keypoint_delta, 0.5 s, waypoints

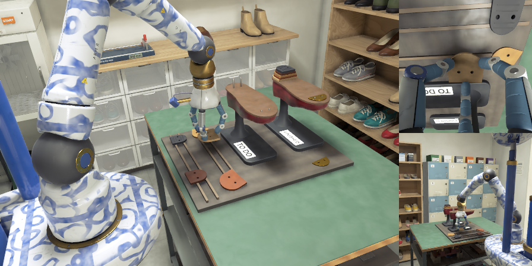R -14 498 866, -1 100 0, 23 0 97, 46, tips 0 -29 147, 28 16 147, -28 16 147. Base. Camera 566, -4 50 86, 100 7 0

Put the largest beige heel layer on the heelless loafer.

R500381500475500531525501467t500510497i488493496m512493496 B500500500
